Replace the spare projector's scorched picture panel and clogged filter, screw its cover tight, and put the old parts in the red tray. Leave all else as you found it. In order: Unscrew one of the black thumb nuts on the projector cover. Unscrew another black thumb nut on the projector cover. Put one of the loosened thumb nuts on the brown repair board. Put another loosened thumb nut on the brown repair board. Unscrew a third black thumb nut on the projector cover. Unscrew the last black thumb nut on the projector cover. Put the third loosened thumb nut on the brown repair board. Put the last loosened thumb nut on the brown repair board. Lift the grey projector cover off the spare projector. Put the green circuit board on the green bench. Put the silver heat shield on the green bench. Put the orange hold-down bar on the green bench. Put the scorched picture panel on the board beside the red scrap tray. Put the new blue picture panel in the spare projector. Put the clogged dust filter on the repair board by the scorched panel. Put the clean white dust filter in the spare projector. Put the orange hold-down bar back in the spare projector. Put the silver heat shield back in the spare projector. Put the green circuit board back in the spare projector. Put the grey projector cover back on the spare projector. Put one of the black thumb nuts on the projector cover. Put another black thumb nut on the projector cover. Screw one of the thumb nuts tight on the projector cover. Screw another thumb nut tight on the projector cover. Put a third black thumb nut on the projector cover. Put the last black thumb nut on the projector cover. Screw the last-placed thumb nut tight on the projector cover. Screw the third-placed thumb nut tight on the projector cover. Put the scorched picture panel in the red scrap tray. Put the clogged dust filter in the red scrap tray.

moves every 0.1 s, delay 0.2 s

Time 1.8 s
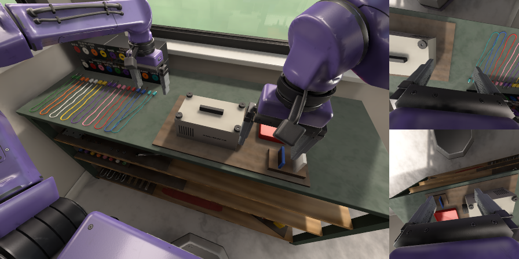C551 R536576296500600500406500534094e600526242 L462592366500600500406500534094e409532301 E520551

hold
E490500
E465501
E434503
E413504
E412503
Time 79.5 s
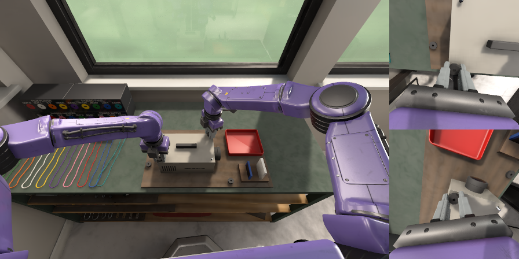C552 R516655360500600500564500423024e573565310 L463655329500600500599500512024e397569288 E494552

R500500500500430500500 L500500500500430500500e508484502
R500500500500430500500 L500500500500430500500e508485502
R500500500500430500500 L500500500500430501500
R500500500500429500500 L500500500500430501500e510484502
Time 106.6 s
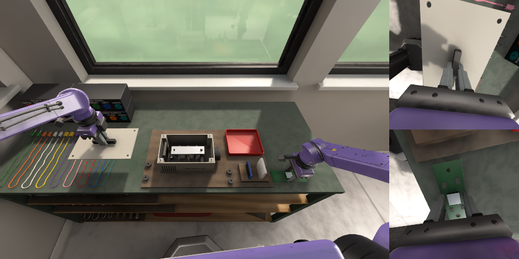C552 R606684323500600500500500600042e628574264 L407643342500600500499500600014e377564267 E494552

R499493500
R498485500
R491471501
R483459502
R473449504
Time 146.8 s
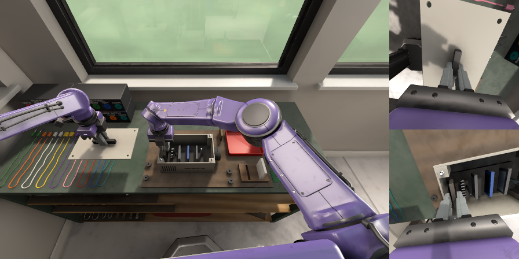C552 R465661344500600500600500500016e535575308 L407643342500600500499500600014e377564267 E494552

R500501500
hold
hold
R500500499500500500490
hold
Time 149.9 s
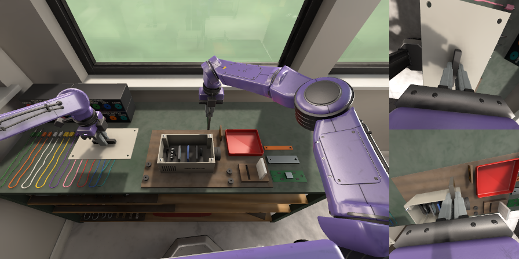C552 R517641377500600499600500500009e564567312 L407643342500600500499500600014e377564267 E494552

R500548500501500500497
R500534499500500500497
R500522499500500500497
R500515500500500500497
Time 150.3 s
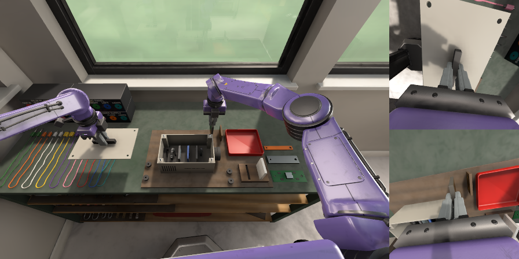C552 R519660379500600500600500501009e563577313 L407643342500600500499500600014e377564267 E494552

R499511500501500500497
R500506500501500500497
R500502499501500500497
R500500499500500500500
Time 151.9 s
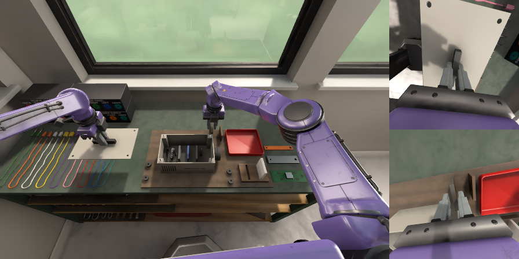C552 R520662378500600500600500501022e563577312 L407643342500600500499500600014e377564267 E494552

R536482463e553467487
R544492454e559472481
R547496451
R547497450
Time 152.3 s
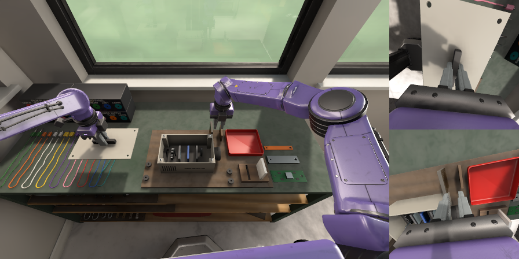C552 R530654368500600501600500501022e580566309 L407643342500600500499500600014e377564267 E494552

R547497450
R547497450
R547497450
R547497450
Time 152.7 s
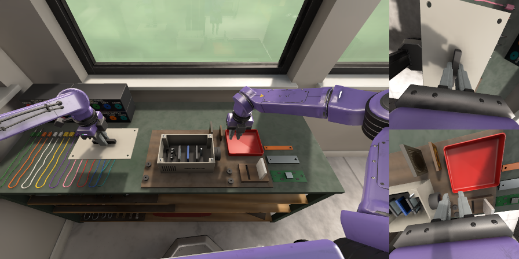C552 R546653351500600501600500501022e600560298 L407643342500600500499500600014e377564267 E494552

R546498451
R543498454
R539498458
R530499467
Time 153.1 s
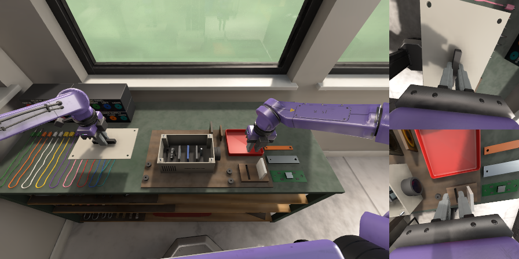C552 R562652335499600501600501500022e617561281 L407643342500600500499500600014e377564267 E494552

R520500477
R511500487
R506500494
hold
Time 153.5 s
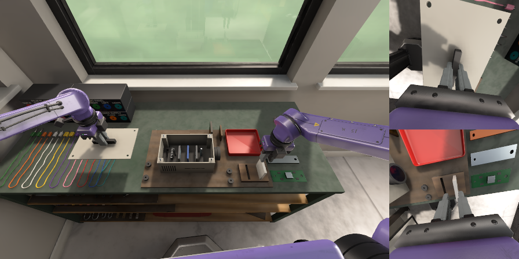C552 R570651326499600501600501501022e624565270 L407643342500600500499500600014e377564267 E494552

hold
hold
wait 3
R500504500
R500509500
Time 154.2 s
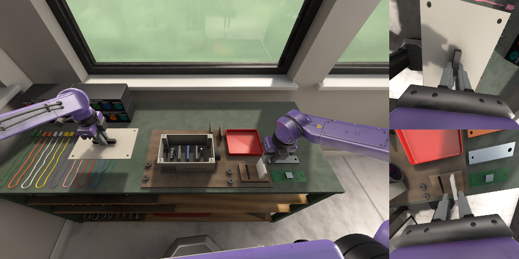C552 R571651325500600500600500501022e625565269 L407643342500600500499500600014e377564267 E494552

R500517500500501500500
R499524500
R499526500
R500526500
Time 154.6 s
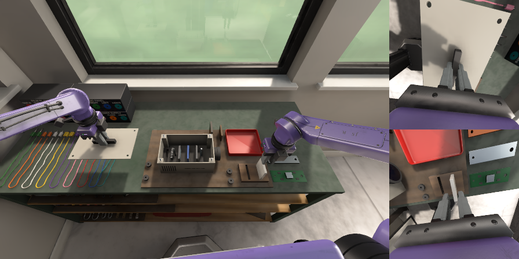C552 R571655326500600500600500500022e624566271 L407643342500600500499500600014e377564267 E494552

R500521500
R500516500
R500509500
hold
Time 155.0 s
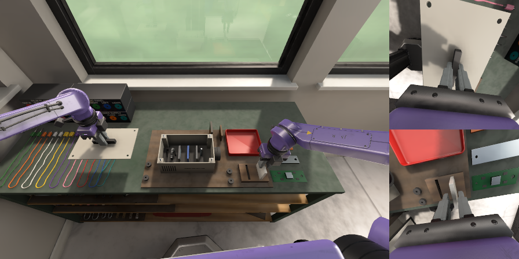C552 R571663325500600500600500500022e622567275 L407643342500600500499500600014e377564267 E494552

hold
hold
R500499499500500500484
hold
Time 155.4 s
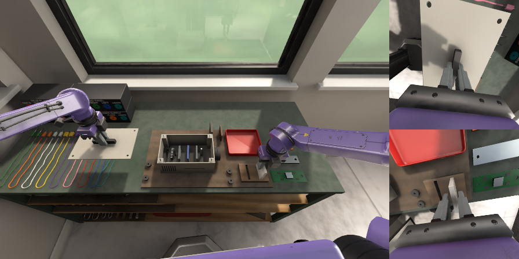C552 R571665326500600500600500500022e622567275 L407643342500600500499500600014e377564267 E494552

hold
R500500500
R500499500
R500494500500500500497
R500487500500500500497
R500478500500500500497
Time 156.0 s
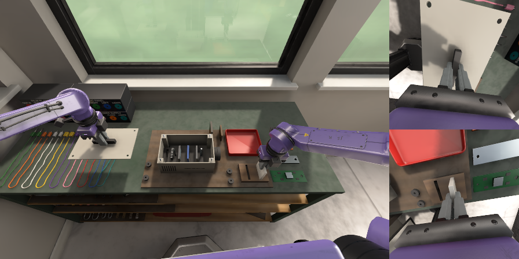C552 R570665326500600500600500500009e622567275 L407643342500600500499500600014e377564267 E494552

R500470500
R500458500500500500497
R498449500500500500497
R491443501500500500497
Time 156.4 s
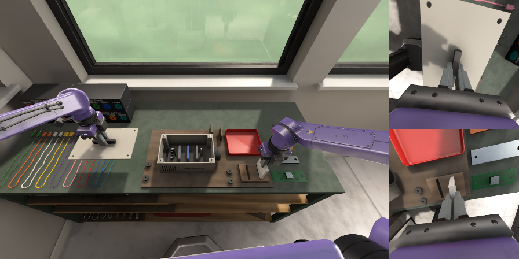C552 R570657326500600500600500500009e624565271 L407643342500600500499500600014e377564267 E494552

R480445503499500500497
R464458507499500499497
R450474510499500499497
R440489512500500500497
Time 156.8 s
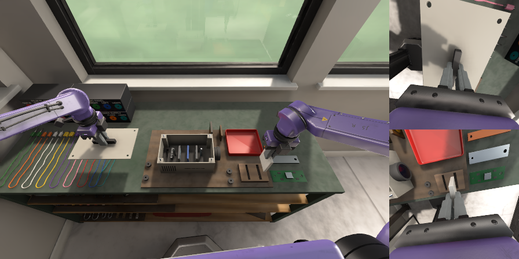C552 R566638327500600500600500500009e623560271 L407643342500600500499500600014e377564267 E494552

R436497513500500501497
R435500513500500501497
R435501512500500501497
R434501512500500501497
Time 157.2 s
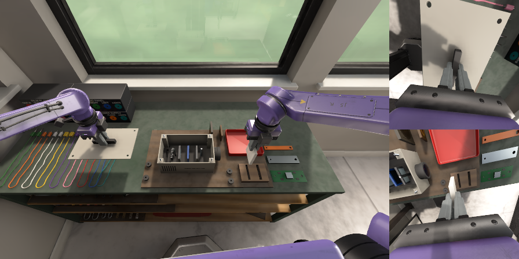C552 R547634330501600500600499500009e609551286 L407643342500600500499500600014e377564267 E494552

R434501513500499501497
R434501513500499501497
R435501513501500501497
R435501513501500501497
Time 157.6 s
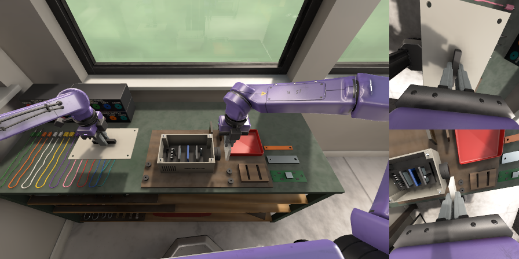C552 R525634335501600499600499500009e591549299 L407643342500600500499500600014e377564267 E494552

R435501513501500501497
R435500513500500501497
R435501513500500501497
R435501513501500501497
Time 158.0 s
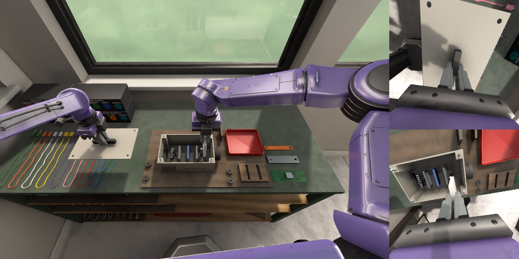C552 R502634339501600500600499500009e571551307 L407643342500600500499500600014e377564267 E494552

R436503512501500501497
R439505509501500501497
R445508506501500501497
R458508503501500501497
